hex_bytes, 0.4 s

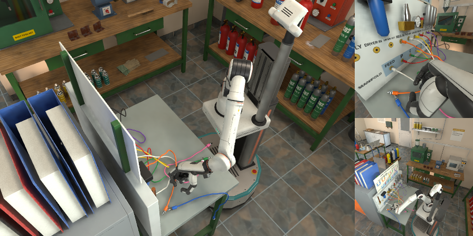R 24 1318 638, -35 83 -44, -79 0 61, 11, tips 24 43 154, 25 91 157, 9 61 105, -14 57 94, -30 55 84. Base. Camera 1409, 1 77 64, 100 -1 0

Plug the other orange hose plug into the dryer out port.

82A86191499880A5C4EB3800800800800800800800800800800800800800800800800800800
